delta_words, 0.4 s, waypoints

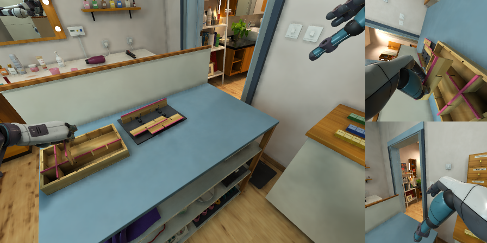R 344 71 417, -30 69 66, 57 -42 70, 119, tips 21 -14 152, 30 130 154, 6 130 155. L -453 428 418, -31 77 55, -83 6 -55, 0, tips 21 -48 153, 30 -67 154, 6 -68 154. Base. Camera 1397, 0 63 77, 100 0 0

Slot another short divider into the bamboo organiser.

R up 1t500500500i500500500m500500500 L left 1 down 7 tipaway 0t502485495i499510496m500504498 B500500500
